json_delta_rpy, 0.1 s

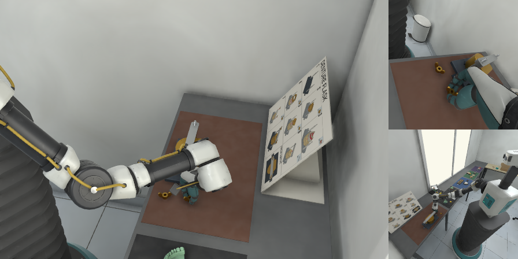R 432 -393 15, 0 0 -100, 33 94 0, 11, tips 15 35 124, 23 60 125, 7 60 125, -10 40 63, -21 39 57. Base. Camera -143 -955 999, 54 52 -66, 72 -69 4

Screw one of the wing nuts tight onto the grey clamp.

{"arm": {"position": {"x": 0.4, "y": -0.1, "z": 2.0}, "rotation": {"roll": 0.0, "pitch": 0.0, "yaw": -0.8}, "grip": 0.00}}
